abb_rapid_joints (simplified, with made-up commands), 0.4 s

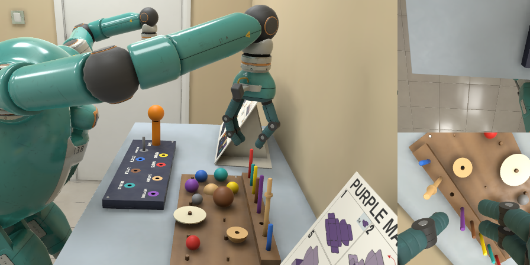R joints 114 64 -68 70 99 -105 -117, 589 -277 237, -2 1 -100, -86 50 2, 28, tips 0 -23 145, 12 22 146, -12 22 146. L joints 133 132 -93 126 -71 104 -67, 283 460 217, 0 0 -100, 0 -100 0, 126, tips 0 75 145, 12 -74 147, -12 -74 147. Torso joints 418. Base. Camera 482 -1042 508, 0 95 -32, 100 1 3
T_ROB_R: MoveAbsJ [113.6,64.2,-67.8,70.0,98.5,-105.4,-116.5], v10, fine, tool0;
T_ROB_R: g_MoveTo 28.3;
T_ROB_R: Set_thumb [0.0,-23.4,145.0];
T_ROB_R: Set_index [11.5,21.7,146.1];
T_ROB_R: Set_middle [-11.5,22.2,146.5];
T_ROB_L: MoveAbsJ [133.3,132.0,-92.6,126.2,-71.3,103.8,-66.9], v10, fine, tool0;
T_ROB_L: g_MoveTo 126.1;
T_ROB_L: Set_thumb [0.0,75.1,145.4];
T_ROB_L: Set_index [11.5,-74.1,146.5];
T_ROB_L: Set_middle [-11.5,-74.1,146.5];
Set_torso [417.7];
Set_base [0.0,0.0,0.0];

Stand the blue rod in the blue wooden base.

T_ROB_R: MoveAbsJ [108.2,61.8,-68.4,54.7,92.5,-100.3,-135.1], v300, fine, tool0;
T_ROB_R: g_MoveTo 28.4;
T_ROB_R: Set_thumb [0.0,-23.5,145.0];
T_ROB_R: Set_index [11.5,21.7,146.2];
T_ROB_R: Set_middle [-11.5,22.6,146.5];
T_ROB_L: MoveAbsJ [133.2,132.0,-92.7,126.2,-71.4,103.7,-66.9], v10, fine, tool0;
